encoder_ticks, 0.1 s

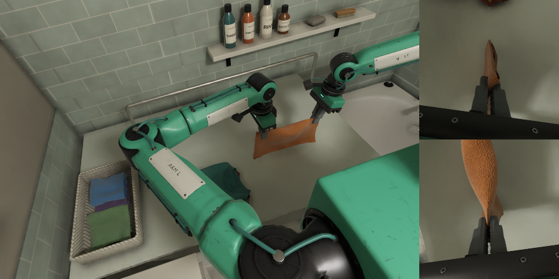R joints 107 45 -118 114 -79 57 -27, 529 -158 168, 2 25 -97, 100 -1 2, 5. L joints 86 28 -90 105 87 -85 -13, 533 44 171, -1 -7 -100, 100 -1 -1, 5. Torso joints 695. Base. Camera 5 320 820, 66 -10 -74, -29 -95 -13
3267,2557,701,3344,1147,2693,1743,5,3023,2362,1025,3248,3038,1080,1903,5,695,0,0,2048

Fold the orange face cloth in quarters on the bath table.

3263,2559,707,3337,1177,2707,1722,0,3022,2359,1026,3244,3054,1071,1903,4,695,0,0,2048
